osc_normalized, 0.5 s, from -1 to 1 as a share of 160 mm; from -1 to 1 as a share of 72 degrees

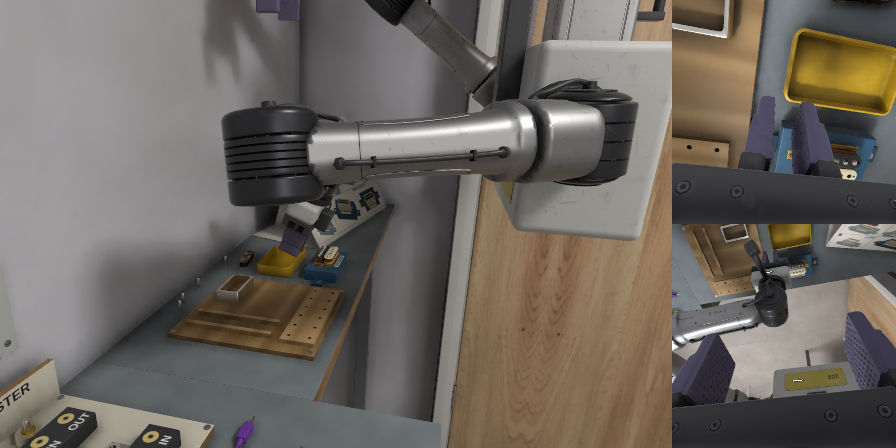R 500 30 487, 0 0 -100, 0 -100 0, 94. L 462 75 74, 37 -1 -93, 0 -100 1, 18. Base. Camera 211 849 381, 20 -93 -31, -97 -22 3

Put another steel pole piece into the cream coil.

[0.000, 0.000, 0.000, 0.000, 0.000, 0.000, -1.00, 0.508, 0.453, -0.001, 0.008, -0.004, -0.001, 0.61, 0.000, 0.000, 0.000]
